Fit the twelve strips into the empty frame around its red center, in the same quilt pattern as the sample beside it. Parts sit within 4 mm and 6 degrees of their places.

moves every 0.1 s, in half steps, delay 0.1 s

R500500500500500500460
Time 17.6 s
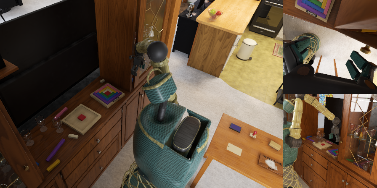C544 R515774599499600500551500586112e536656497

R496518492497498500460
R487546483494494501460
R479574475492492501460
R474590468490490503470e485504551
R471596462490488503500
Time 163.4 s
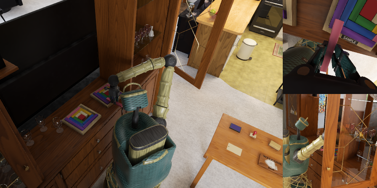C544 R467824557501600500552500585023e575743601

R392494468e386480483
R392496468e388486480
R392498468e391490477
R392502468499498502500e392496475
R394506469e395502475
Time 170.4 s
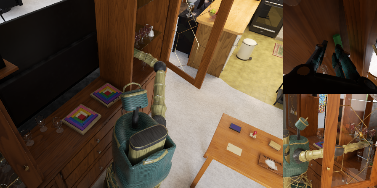C544 R475834711511597521463484592026e565782628

R498498499501500498500
R497498500
hold
R500500500
R500512507
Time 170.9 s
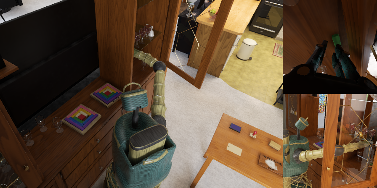C544 R474833711511597522463484592026e564781628

R498526513
R496526512
R498518506
R500512500
R501512496
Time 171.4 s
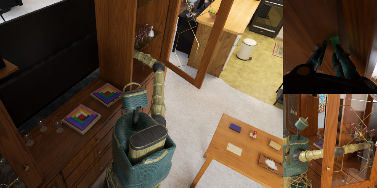C544 R474839714511597522463484592026e563784629

R500508483
R499504467e521498498
R499504457e524498498
R499504457e521494495
R499504457e518494496
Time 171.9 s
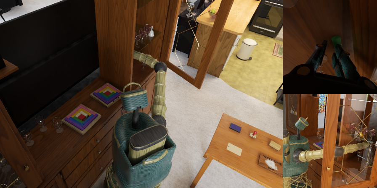C544 R474840708511597523464483592026e567783628

R500500463498500499500
R499484477
R497466490498498499516
R494468498496488499500
R493482500492478501500
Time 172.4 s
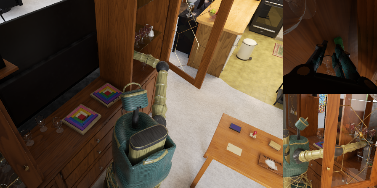C544 R474836701511597522463483591026e571780627

R490488503489472502500e498512506
R486486505490470500500e492514507
R486490502493468500500
R489496502497468500500
R494510501498470499500
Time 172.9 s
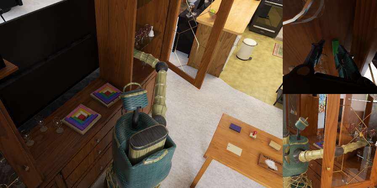C544 R471832701506598516441490580042e569782628

R497520500498470499500
R494508501493472502500
R494488505487474508500
R491472508485478511500e490516507
R490468507486482509500e485514507
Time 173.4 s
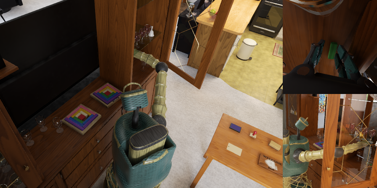C544 R470833702499599512421492561042e569784629

R493478502491490506500
hold
R500500500
hold
R499504502500500500493
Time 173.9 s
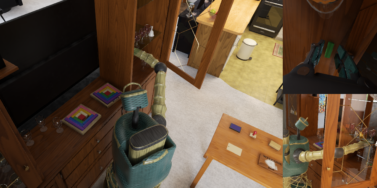C544 R468829703494600504417492555042e567786630

R498520509498498499500
R495538516
R497546515
R498542506
R500532500
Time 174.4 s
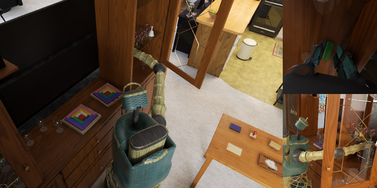C544 R468836706494600503416493554035e565789631

R498524499e505514504
R498514499e502512504
hold
hold
R500498497501500498482
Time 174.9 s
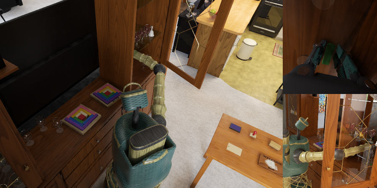C544 R468842706494600503416493554035e566792632

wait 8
R498498499
hold
hold
hold
R500474497499498502500
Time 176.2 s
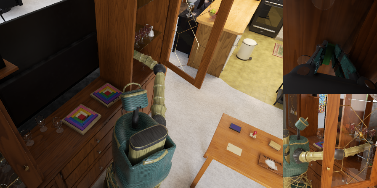C544 R468842706495600504416494554023e566791632

R500450493500498503500
R502446477502502507500
R506460458502504511500e554488490
R527480436502504514500e593500489
R550494422501504516500e619506483
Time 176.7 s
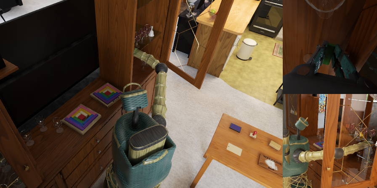C544 R468832701490599505417489555023e572787630

R569500419501504513500e627512476
R580500425498502509500e619516473
R588500431e612518468
R592498436496500502500e605520465
R590498435e599522463
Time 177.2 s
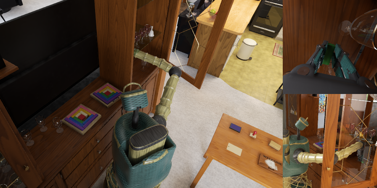C544 R487831681480598507420479556023e604790623

R587496432498498499500e593524461
R582494426498498499500e587526459
R576496420497498498500e582528459
R568494414e575526458
R557494405497498498500e567524460
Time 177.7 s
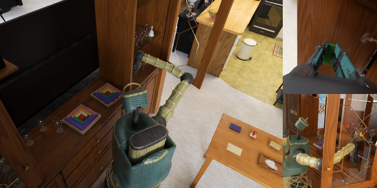C544 R510830661479598507420479556023e630797612

R542494399498496499500e554520463
R528494394e542518469
R513494391498498499500e528512479
R500494388498496499500
R487494389
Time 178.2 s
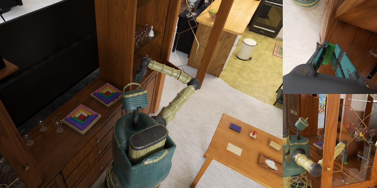C544 R520829634479598506419479554023e644803602

R476494391498498496500
R465494395498498496500
R456494398
R446496401498498499500e450450521
R439496408500496497500e435442527
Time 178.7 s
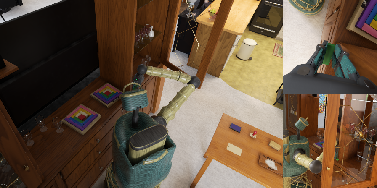C544 R513827605481598506417481553023e641795603

R429496414e421432526
R424496417497498498500e408426524
R419496421498498496500e399422523
R413496426498498496500e387420519
R410496429498500496500e382424515
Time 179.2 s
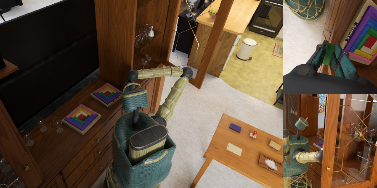C544 R494826581484599506416483551023e618776609

R412496431e380430508
R411498432497500498500e377436502
R408498433e375440495
R408496433500498497500e374446489
R409496431500498497500e373450484
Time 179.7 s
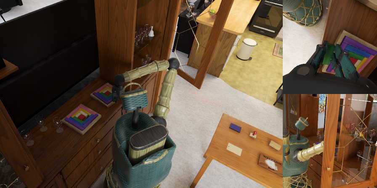C544 R470825563488599504415487551023e585757610

R409496431500500497500e376456476
R410496429498500499500e380462471
R412496428498500499500e383466466
R414496427498500499500e387470462
R414496427498500499500e389474456
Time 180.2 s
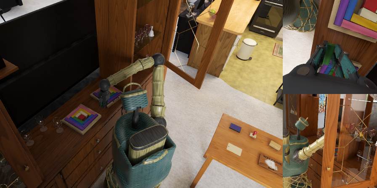C544 R446824544491600504414490551023e551744603

R416498426498500499500e391480452
R415500423498500499500e391484450
R417504424e395490448
R422510430500500500500e405496450
R433516439500500500500e414502455
